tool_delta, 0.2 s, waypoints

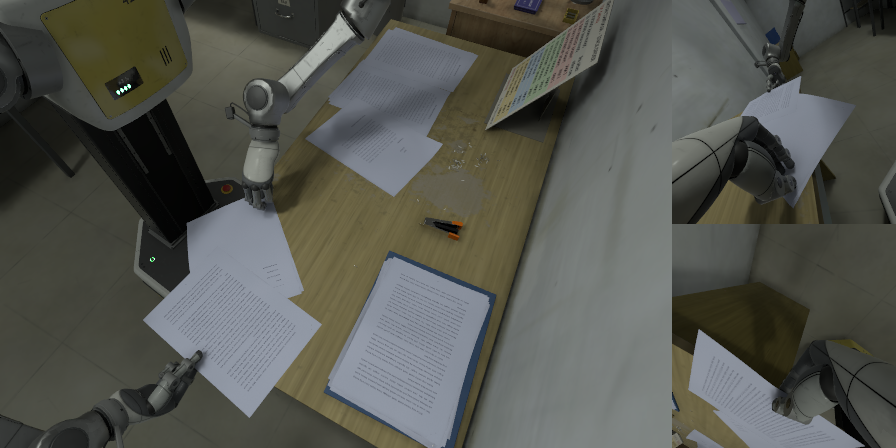R -267 760 166, 60 0 80, 0 100 0, 0, tips 17 41 135, 18 57 136, 7 47 81, -11 43 72. L -182 744 534, -1 100 -6, 14 6 99, 9, tips 16 -38 134, 25 -63 136, 6 -63 136, -11 -44 71. Base. Camera 761, 0 85 53, 100 0 0

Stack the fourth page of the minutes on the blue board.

R500479501492500500501t501505500i501495499m500500500r500500500 L499501502500500500504t499503501i500500500r500500500 B500500500
